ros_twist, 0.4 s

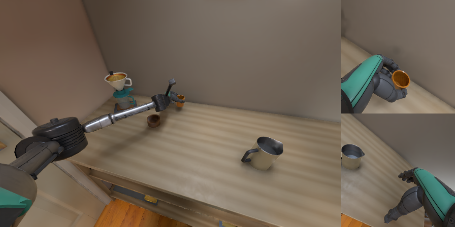R 364 -432 232, 0 0 -100, 100 0 0, 96, tips 15 -12 123, 21 106 124, 4 106 125, -13 107 122, -28 104 102. L 743 147 79, 58 -60 -55, -72 -69 -1, 43, tips 15 -16 124, 20 -73 125, 5 -74 125, -12 -70 122, -28 -70 109. Base. Head 15 33. Camera 145 24 478, 73 23 -64, 26 -96 -4

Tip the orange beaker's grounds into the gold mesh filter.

right_twist: {linear: {x: 0.000, y: 0.000, z: 0.000}, angular: {x: 0.00, y: 0.00, z: 0.00}}
right_gripper: {position: 0.096}
right_thumb: {thumb_x: 0.000, thumb_y: 0.000, thumb_z: 0.000}
right_index: {index_x: 0.000, index_y: 0.000, index_z: 0.000}
right_middle: {middle_x: 0.000, middle_y: 0.000, middle_z: 0.000}
right_ring: {ring_x: 0.000, ring_y: 0.000, ring_z: 0.000}
right_little: {little_x: 0.000, little_y: 0.000, little_z: 0.000}
left_twist: {linear: {x: 0.003, y: -0.015, z: -0.062}, angular: {x: -0.05, y: -0.01, z: 0.00}}
left_gripper: {position: 0.028}
left_thumb: {thumb_x: 0.000, thumb_y: 0.000, thumb_z: 0.000}
left_index: {index_x: 0.000, index_y: 0.000, index_z: 0.000}
left_middle: {middle_x: 0.000, middle_y: 0.000, middle_z: 0.000}
left_ring: {ring_x: 0.000, ring_y: 0.000, ring_z: 0.000}
left_little: {little_x: 0.000, little_y: 0.000, little_z: 0.000}
cmd_vel: {linear: {x: 0.000, y: 0.000}, angular: {z: 0.000}}
head: {pan: 0.00, tilt: 0.00}
